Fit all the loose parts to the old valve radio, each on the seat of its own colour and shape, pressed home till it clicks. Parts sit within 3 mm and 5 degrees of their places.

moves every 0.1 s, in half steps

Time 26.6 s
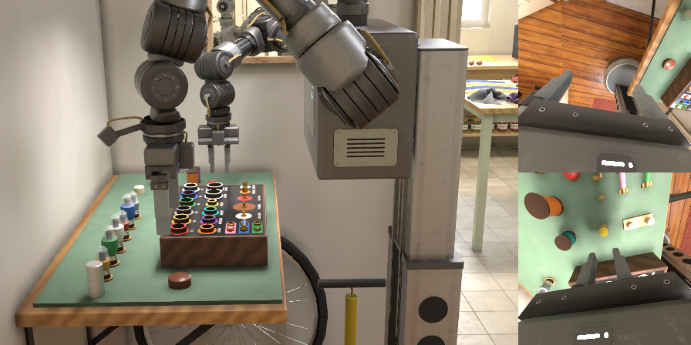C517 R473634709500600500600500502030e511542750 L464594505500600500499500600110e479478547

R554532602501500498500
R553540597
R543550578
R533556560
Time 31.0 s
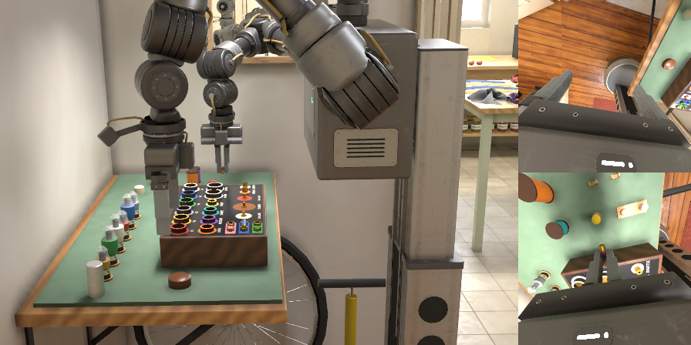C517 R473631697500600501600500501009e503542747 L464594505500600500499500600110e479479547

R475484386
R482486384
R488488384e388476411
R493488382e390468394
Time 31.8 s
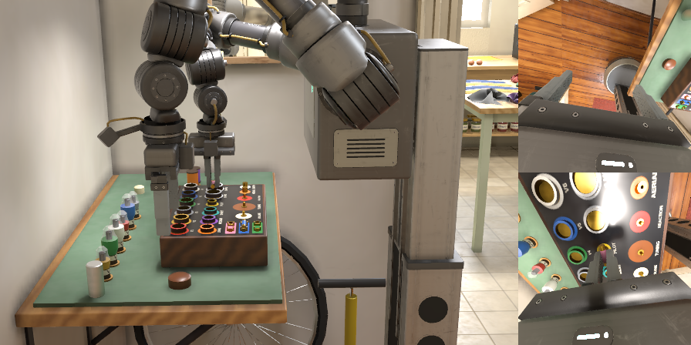C517 R471626649501600500600499501009e459532706 L464594505500600500499500600110e479479547

R522492384e444488361
R529494385e455492355
R532498386e467496355
R536502388
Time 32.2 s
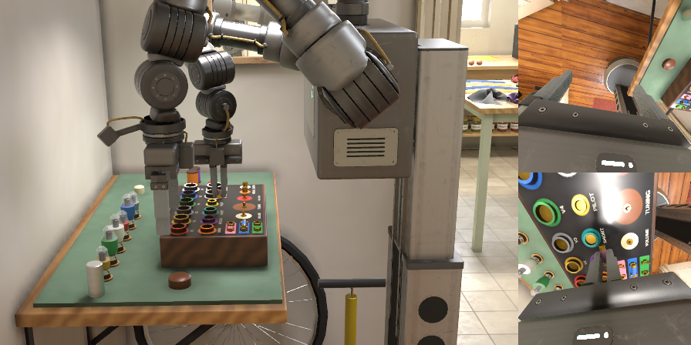C517 R477626626501600500600499501009e449530676 L464594505500600500499500600110e479478547

R536508394
R530516411
R525526428
R516528459
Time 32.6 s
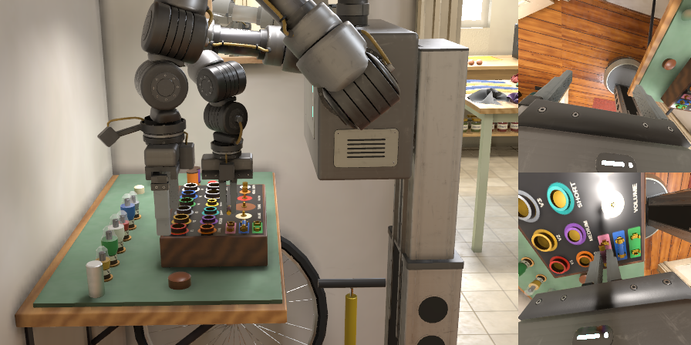C517 R483629609501600500600499501009e448534652 L464594505500600500499500600110e479479547

R506526485
R500516500
R499506502
hold
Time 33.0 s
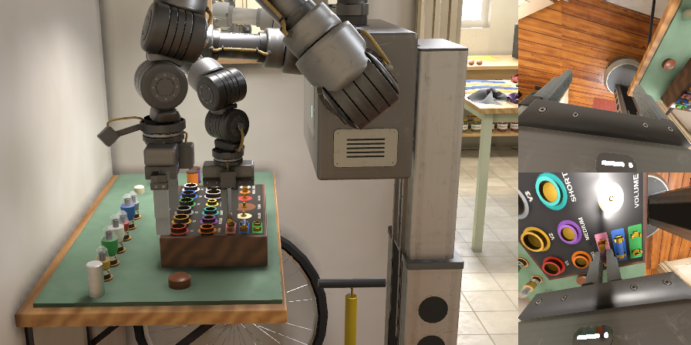C517 R483632608501600500600499501009e448537650 L464594505500600500499500600110e479479547

hold
hold
R500502500
R500508500
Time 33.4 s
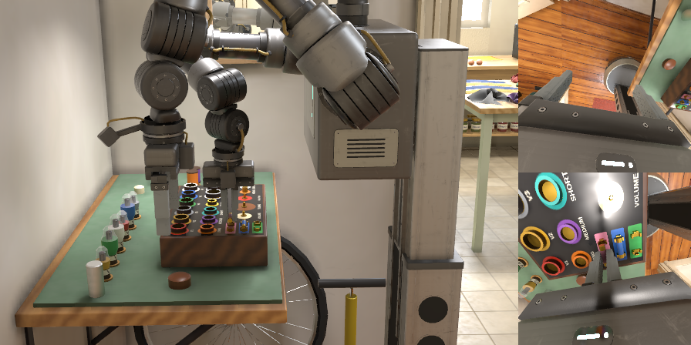C517 R483633608501600500600499501009e448538650 L464594505500600500499500600110e479479547

R500512500
R500512500
R500512500
R500512500
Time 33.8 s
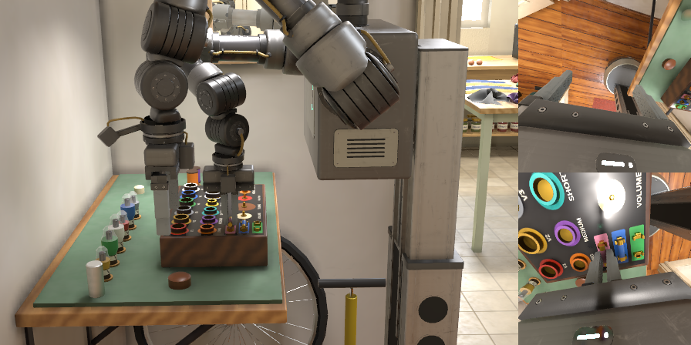C517 R483635608501600500600499501009e447540649 L464594505500600500499500600110e479479547

R500514500
R500514500
R500512500
R500508500
hold
R500510500
hold
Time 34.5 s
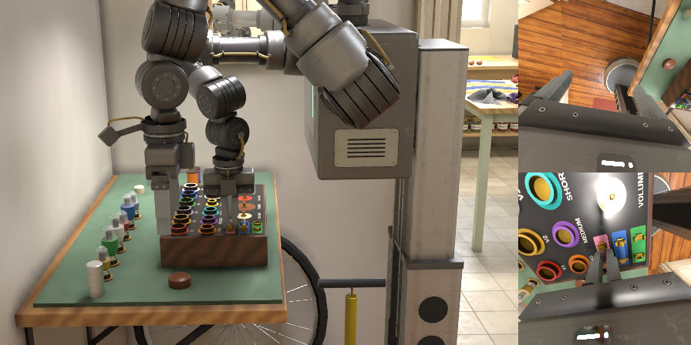C517 R483637608500600500600500501009e447542649 L464594505500600500499500600110e479479547

hold
R500500500
R500500500500500500513
hold
hold
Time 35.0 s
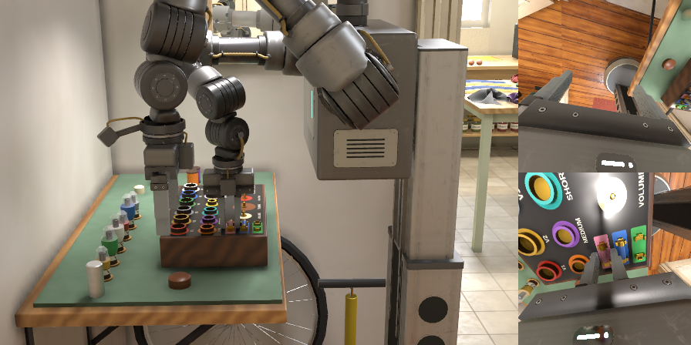C517 R483637608500600500600500501022e447542649 L464594505500600500499500600110e479479547

R502498501
hold
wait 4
R502500501
hold
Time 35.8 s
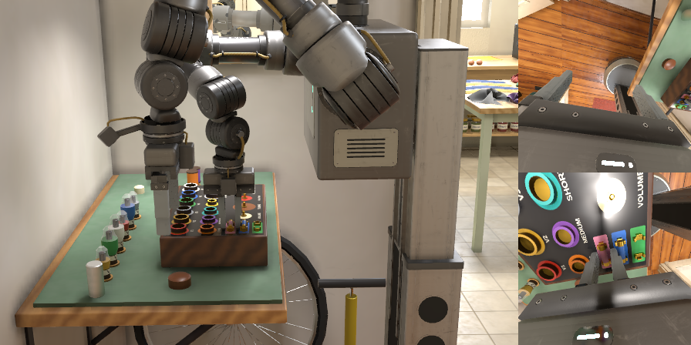C517 R483636608500600500600500501022e447542649 L464594505500600500499500600110e479479547

hold
hold
R499480504
R498458510500500500534
R492444531
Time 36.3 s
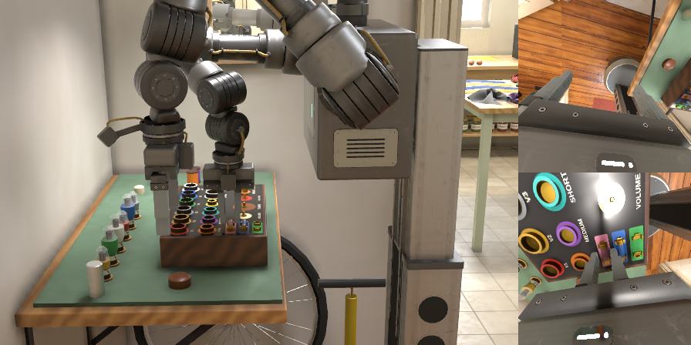C517 R483633609500600500600500501022e447538650 L464594505500600500499500600110e479479547

R484442558
R476454587
R470472608e516456628
R468490618e526462636
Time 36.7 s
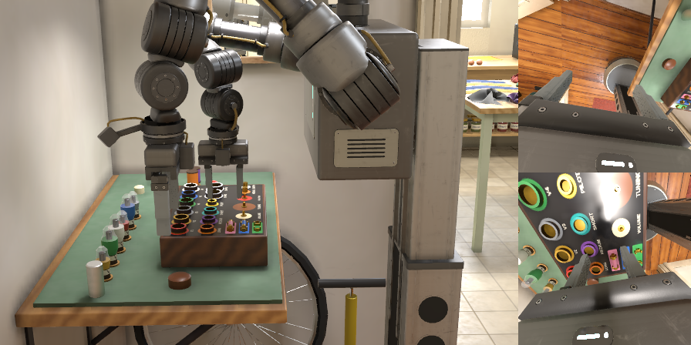C517 R479623624500600500600500501056e449528670 L464594505500600500499500600110e479479547

R465496620e535478644
R467502616e544502649
R469504616e557510650
R468504618
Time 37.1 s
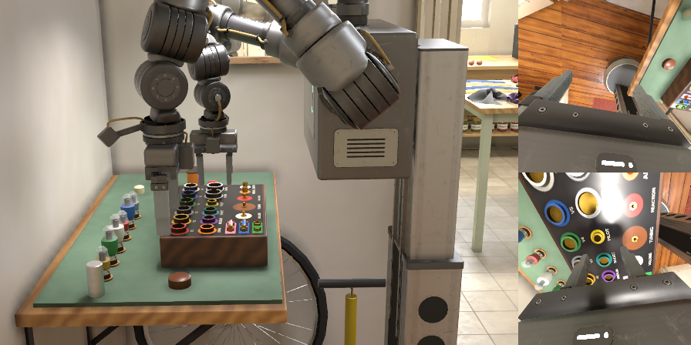C517 R472623648501600500600499501056e458526700 L464594505500600500499500600110e479479546

R467504620
R466504618
R467504616
R466502618e589512592
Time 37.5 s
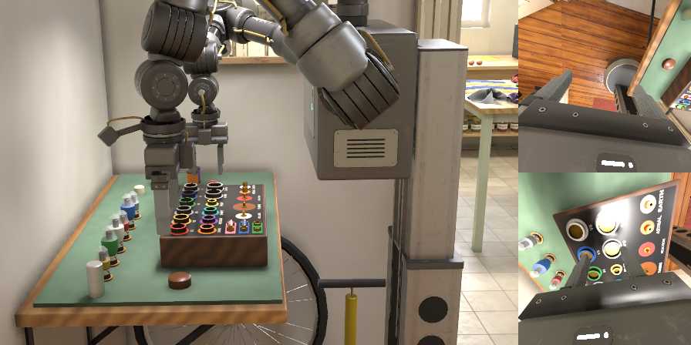C517 R465624673501600499600499501056e476530727 L464594505500600500499500600110e479479547

R469504616e584510572
R466506618
R467508616
R466508618
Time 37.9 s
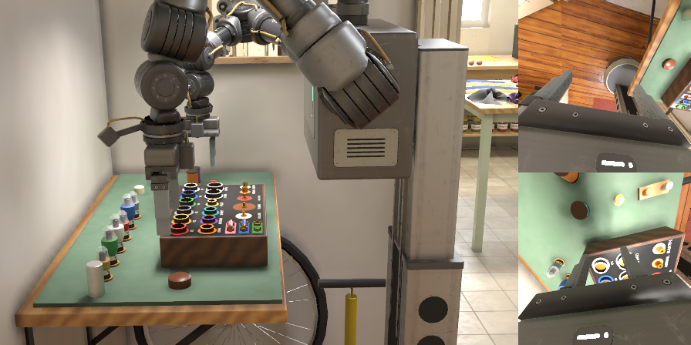C517 R458625696501600499600499501056e493534741 L464594505500600500499500600110e479478546

R467510616
R467516616
R469522610
R473530594
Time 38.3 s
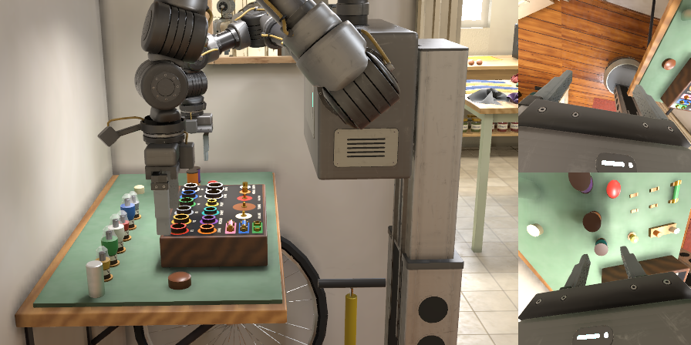C517 R452628720501600499600499501056e502538746 L464594505500600500499500600110e479478547

R478536575
R487536540
R492530514
R496518499
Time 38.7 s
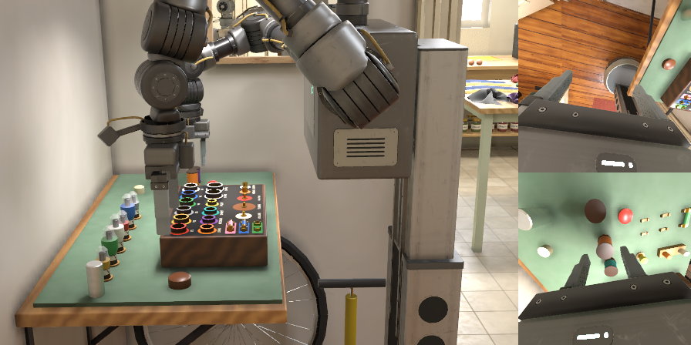C517 R449636730501600499600499501056e502541746 L464594505500600500499500600110e479478547

hold
R501500498501500503500
hold
hold
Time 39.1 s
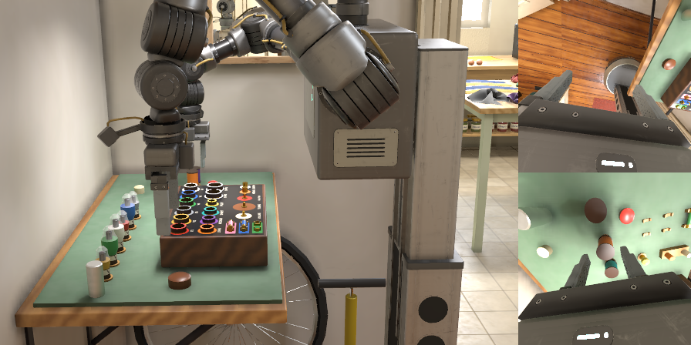C517 R449636730500600500600500501056e502541747 L464594505500600500499500600110e479478547

hold
hold
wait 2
R498498499
hold
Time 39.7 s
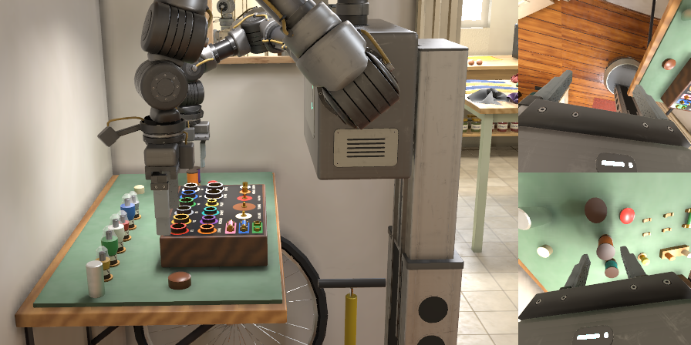C517 R449636730500600500600500501056e502541746 L464594505500600500499500600110e479478547

hold
hold
R503514499
R505532498
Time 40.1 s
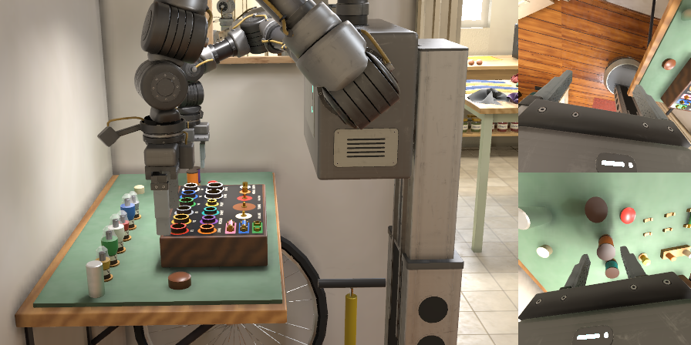C517 R449638730500600500600500501056e501542746 L464594505500600500499500600110e479478547

R505552498501500498500
R501562498
R500560500
R500548500
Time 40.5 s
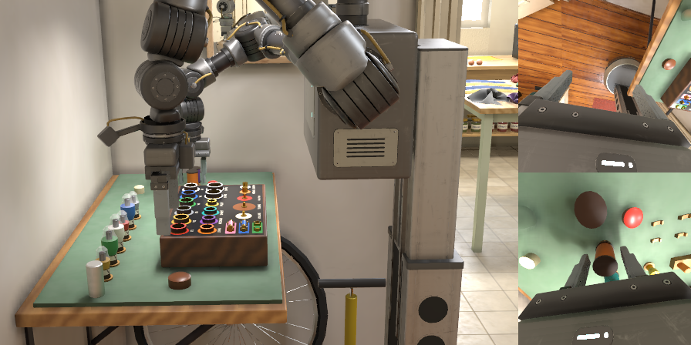C517 R449650730501600500600499501056e498546745 L463594505500600500499500600110e479478547

R500532500
R500520500
R500508500
hold
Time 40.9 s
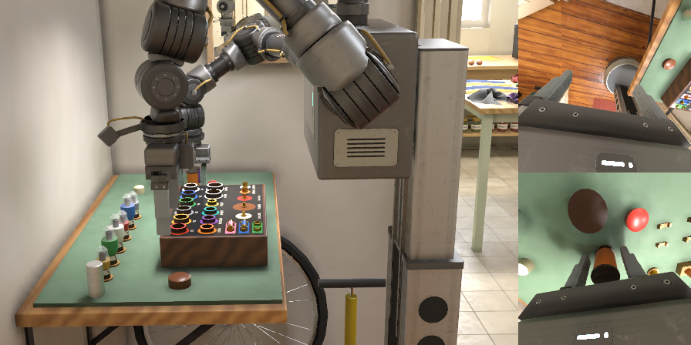C517 R450654730501600500600499501056e497548744 L464594505500600500499500600110e479478547

hold
R500498500500500500469
hold
hold
hold
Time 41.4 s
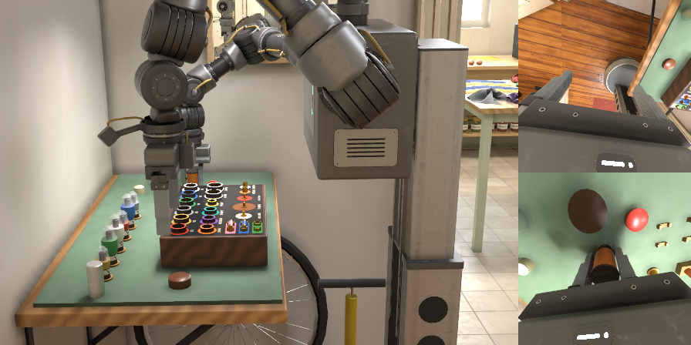C517 R450653730501600500600499501035e497548744 L464594505500600500499500600110e479478547

hold
hold
R501500498
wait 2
R500482500
R501460496e511478506
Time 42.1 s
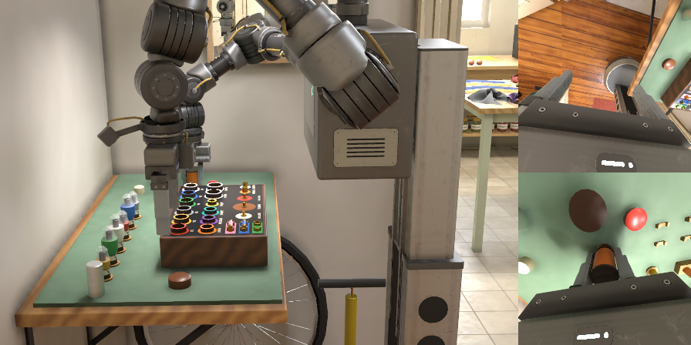C517 R450651730501600500600499501035e497548744 L464594505500600500499500600110e479478547

R503434480e514464508
R507422458
R511424431
R514434411
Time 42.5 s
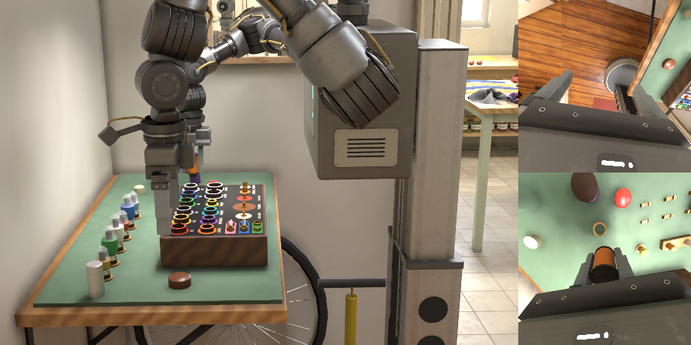C517 R451637720500600501600500501035e499541745 L464594505500600500499500600110e479479547

R517450398
R517462393
R516470389498500499500e450476468
R519476387e441476458
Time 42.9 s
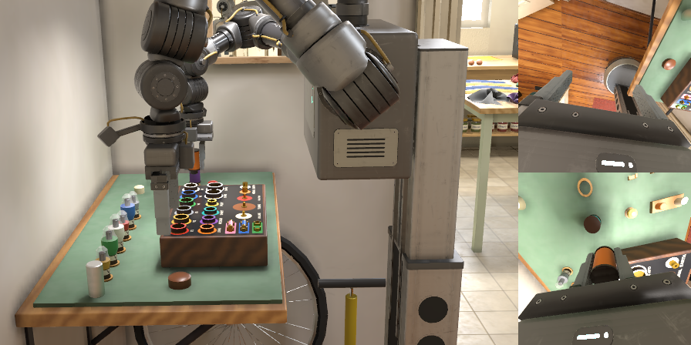C517 R455629698500600501600500501035e492537741 L464594505500600500499500600110e479479547

R520480386e435478452
R518484385e428482443
R520486386e424482430
R520488384e421482421
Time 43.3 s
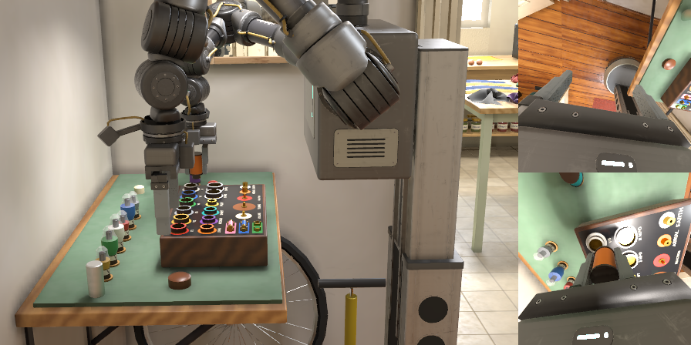C517 R459626675500600501600500501035e477533729 L464594505500600500499500600110e479478547

R520490386e422484413
R519488387e425484403
R519488387e431484395
R520488386e437486391
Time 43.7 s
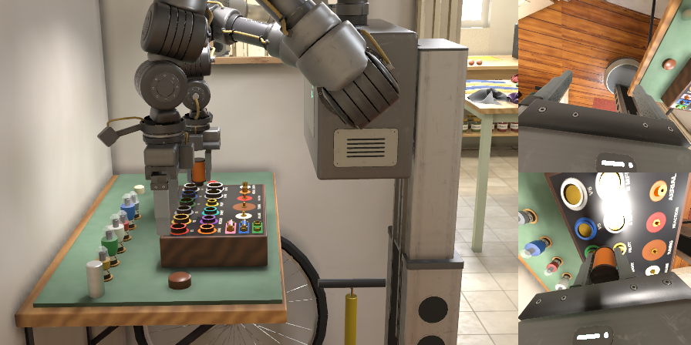C517 R462624652500600500600500501035e462529709 L464594505500600500499500600110e479478547

R520490386e444488383
R520492386e452488379
R520494386e461490378
R518496385e469494377
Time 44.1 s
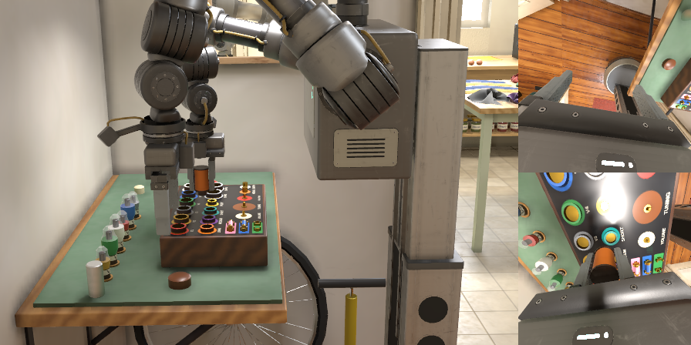C517 R466622629500600500600500501035e452527684 L464594505500600500499500600110e479479547

R518502389e478502378
R519510394e484512385
R515520409e490522402
R512528430e494528425
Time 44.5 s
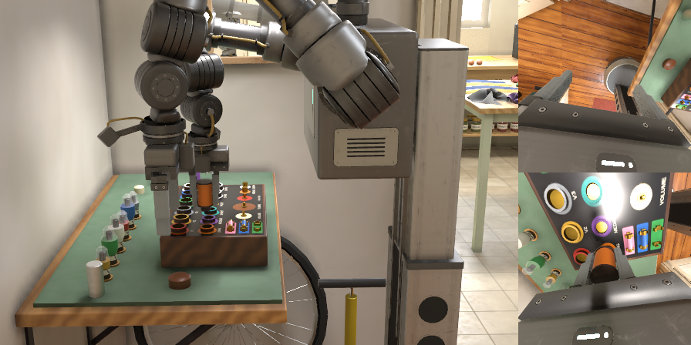C517 R470625608500600501600500501035e448529660 L464594505500600500499500600110e479478547

R506528462497500501500e499524457
R503526486
R500516500
hold
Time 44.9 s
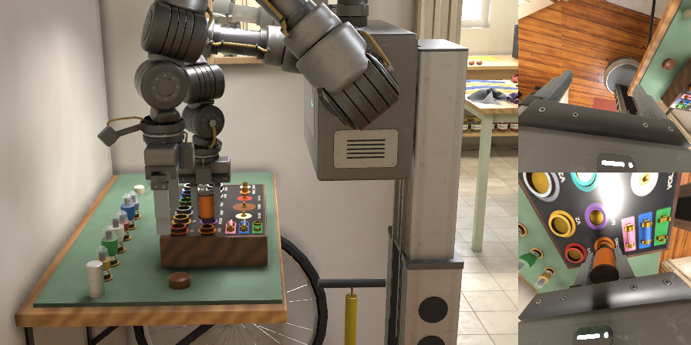C517 R470629605500600500600500501035e448533655 L464594505500600500499500600110e480479547

hold
hold
hold
hold
hold
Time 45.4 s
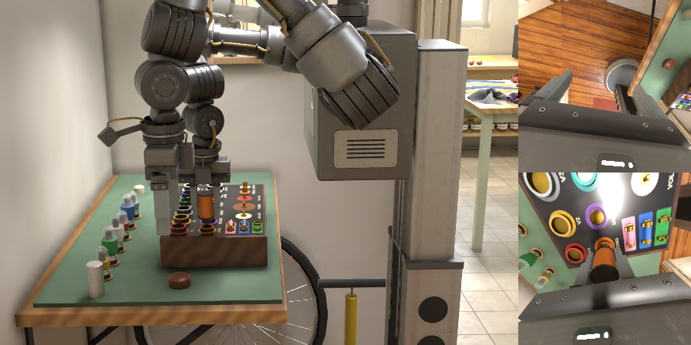C517 R470629605500600500600500501035e448533655 L464594505500600500499500600110e479479547

hold
hold
R502500501
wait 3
R500502500
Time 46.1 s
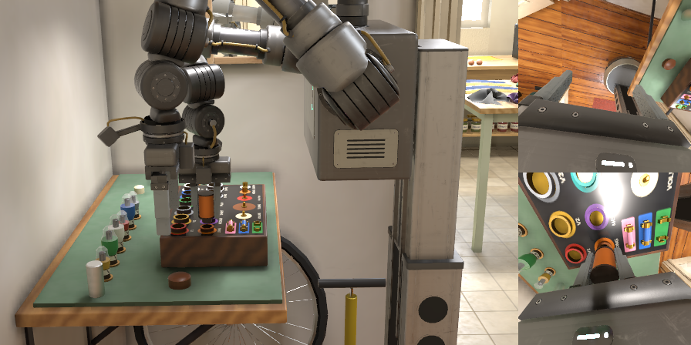C517 R470629605500600500600500501035e448533655 L464594505500600500499500600110e479479547

R502508501
R502512501
R500514500
R500514500
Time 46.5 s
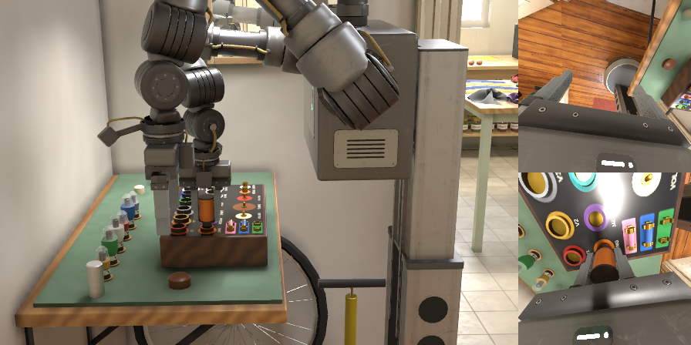C517 R470632605500600500600500501035e447535655 L464594505500600500499500600110e479479547

R500514500
R500514500
R500516500
R500514500
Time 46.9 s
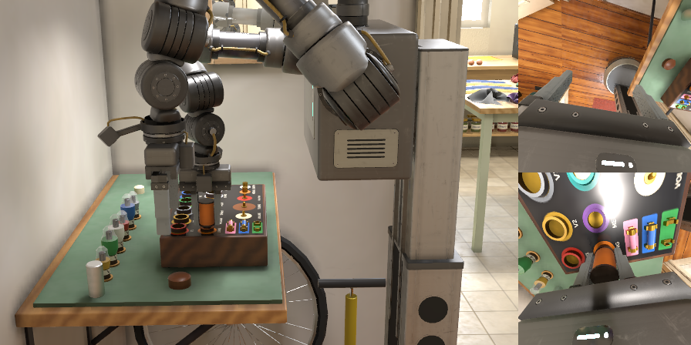C517 R470634605500600500600500501035e447537654 L464594505500600500499500600110e479479547

R500518500
R500522500
R502524501
hold
